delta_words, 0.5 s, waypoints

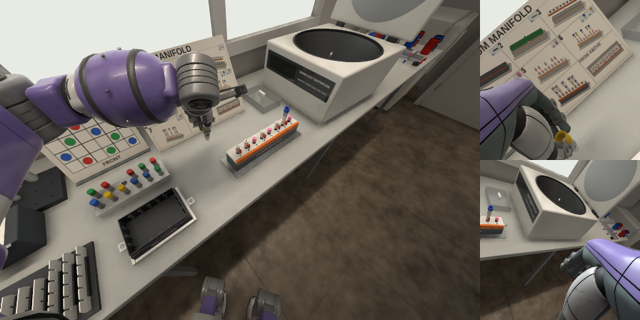R 397 130 104, 0 100 0, 21 0 98, 96, tips 15 -12 123, 21 106 124, 4 106 125, -13 107 122. L -104 339 360, 0 100 0, 46 0 -89, 12, tips 15 -34 125, 24 -60 125, 6 -61 125, -10 -42 56. Base. Head 12 54. Camera 1244, 0 81 58, 100 0 0

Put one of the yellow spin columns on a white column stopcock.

R right 0 tipaway 0t500500500i500500500r500500500 L right 143 up 8 away 49 cw 11 close 12t501489497i499506498m499506497r500499500 E501500
